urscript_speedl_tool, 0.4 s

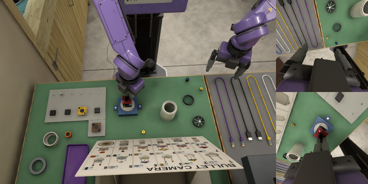R -29 697 357, -1 100 0, -75 0 66, 8. L 314 622 413, 0 100 0, -94 0 33, 94. Base. Camera 796, 0 89 46, 100 0 0

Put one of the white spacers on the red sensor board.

speedl(in_tool([0.000, 0.001, 0.001, 0.00, 0.00, 0.00]), a=5) # right
rq_move(241) # right
speedl(in_tool([0.000, 0.000, 0.000, 0.00, 0.00, 0.00]), a=5) # left
rq_move(0) # left
set_base([0.000, 0.000, 0.000])
